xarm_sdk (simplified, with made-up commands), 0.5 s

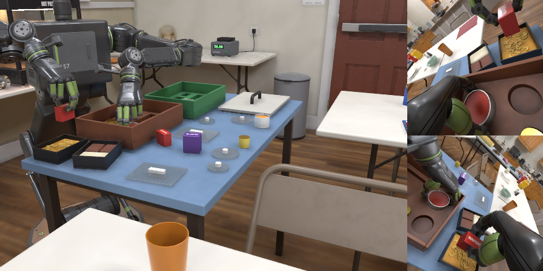R 418 -177 138, 0 -1 -100, 92 40 -1, 21, tips 16 30 124, 24 66 125, 6 66 125, -10 43 56, -22 42 51. L 458 -5 47, 1 1 -100, -80 60 0, 76, tips 15 -1 124, 24 -92 125, 6 -92 125, -10 -43 56, -22 -42 51. Base. Camera 1467 -537 417, -72 60 -34, 64 77 -1
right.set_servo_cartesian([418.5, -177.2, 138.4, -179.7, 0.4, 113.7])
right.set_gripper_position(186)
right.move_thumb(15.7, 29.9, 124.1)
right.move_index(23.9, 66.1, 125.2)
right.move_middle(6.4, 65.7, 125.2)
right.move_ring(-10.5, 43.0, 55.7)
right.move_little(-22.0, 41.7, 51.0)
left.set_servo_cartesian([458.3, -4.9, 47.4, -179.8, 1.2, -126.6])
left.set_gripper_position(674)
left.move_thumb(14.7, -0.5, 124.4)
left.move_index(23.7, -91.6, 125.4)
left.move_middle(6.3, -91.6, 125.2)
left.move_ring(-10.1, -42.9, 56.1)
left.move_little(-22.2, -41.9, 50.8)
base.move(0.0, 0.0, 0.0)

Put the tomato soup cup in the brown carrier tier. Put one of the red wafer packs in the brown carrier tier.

right.set_servo_cartesian([418.2, -177.0, 138.8, -179.7, 0.4, 113.7])
right.set_gripper_position(54)
right.move_thumb(17.7, 53.2, 116.0)
right.move_index(21.8, 53.8, 121.2)
right.move_middle(5.7, 51.9, 119.3)
right.move_ring(-10.2, 42.8, 55.5)
right.move_little(-21.4, 41.3, 51.3)
left.set_servo_cartesian([459.5, -2.3, 93.5, -179.7, 1.2, -126.1])
left.set_gripper_position(718)
left.move_thumb(14.7, 1.5, 124.4)
left.move_index(23.7, -94.6, 125.4)
left.move_middle(6.3, -94.6, 125.2)
left.move_ring(-10.0, -41.9, 63.3)
left.move_little(-20.8, -38.9, 59.3)
